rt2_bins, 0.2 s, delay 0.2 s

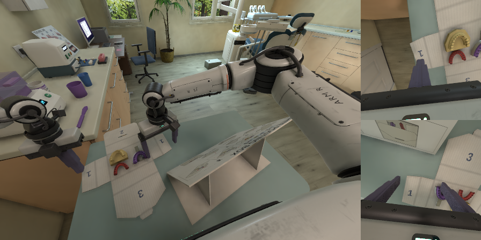R 453 -39 911, -2 3 -100, -31 95 3, 120. L 449 274 918, -15 1 -99, 8 -100 -2, 0. Base. Camera 148 -25 1367, 68 -22 -70, -31 -95 0

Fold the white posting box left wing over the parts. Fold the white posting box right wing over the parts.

0 128 128 128 128 128 128 16 129 134 126 128 122 131 255 128 128 128
